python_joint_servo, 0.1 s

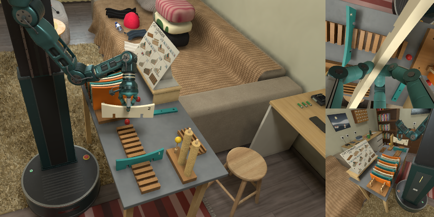R joints -68 25 97 -45 -110 -116, 313 365 1064, 3 0 -100, -96 29 -3, 5, tips 0 -19 153, 6 3 150, -6 3 151. Torso joints 838. Base. Camera 1318 1 2014, -65 37 -66, 40 91 11
arm.servo_j([-1.187, 0.436, 1.701, -0.782, -1.922, -2.021])
arm.gripper.move(0.005)
arm.move_thumb(0.000, -0.019, 0.153)
arm.move_index(0.006, 0.003, 0.150)
arm.move_middle(-0.006, 0.003, 0.151)
torso.move(0.838)
base.move(0.000, 0.000, 0.000)

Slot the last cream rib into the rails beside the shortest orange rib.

arm.servo_j([-1.188, 0.437, 1.700, -0.782, -1.922, -2.021])
arm.gripper.move(0.011)
arm.move_thumb(0.000, 0.004, 0.140)
arm.move_index(-0.015, -0.009, 0.134)
arm.move_middle(0.018, -0.011, 0.132)
base.move(-0.001, 0.000, 0.002)
